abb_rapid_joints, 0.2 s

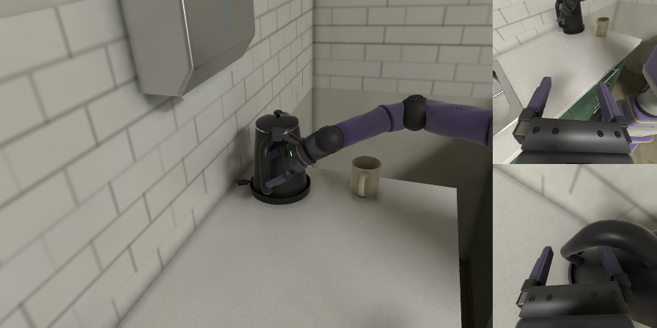R joints 83 78 -86 77 42 -40 -152, 454 -510 132, 69 -49 -54, -27 -86 44, 68. L joints 26 53 -6 113 126 -73 113, 322 115 204, 6 -97 -22, -97 -1 -23, 68. Torso joints 401. Camera 780 282 649, -28 -82 -50, -93 36 -8
T_ROB_R: MoveAbsJ [82.6,78.5,-86.2,77.3,42.3,-40.3,-151.8], vmax, fine, tool0;
T_ROB_R: g_MoveTo 68.0;
T_ROB_L: MoveAbsJ [26.0,52.5,-5.7,112.7,126.1,-73.0,113.2], vmax, fine, tool0;
T_ROB_L: g_MoveTo 68.0;
Set_torso [400.7];

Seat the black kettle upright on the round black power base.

T_ROB_R: MoveAbsJ [83.9,84.5,-84.6,89.8,40.4,-47.4,-147.3], vmax, fine, tool0;
T_ROB_L: MoveAbsJ [26.0,52.5,-5.7,112.7,126.1,-72.9,113.3], vmax, fine, tool0;
